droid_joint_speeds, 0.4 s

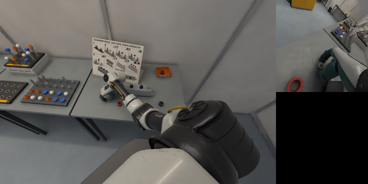R joints 29 7 67 38 -78 -62, 541 -196 835, -1 0 -100, 53 85 -1, 34, tips 15 22 124, 24 71 125, 6 72 125, -10 40 66, -22 39 60. Torso joints 444. Base. Head -41 53. Camera 48 -52 1539, 45 -40 -80, -66 -75 0

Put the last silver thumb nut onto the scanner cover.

[0.00, 0.00, 0.00, 0.00, 0.00, 0.00, 0.81, 0.000, 0.014, 0.000, -0.001, -0.015, 0.000, 0.000, -0.017, 0.000, 0.000, 0.000, 0.000, 0.000, 0.000, 0.000, 0.000, 0.000, 0.000, 0.000, 0.00, 0.00]
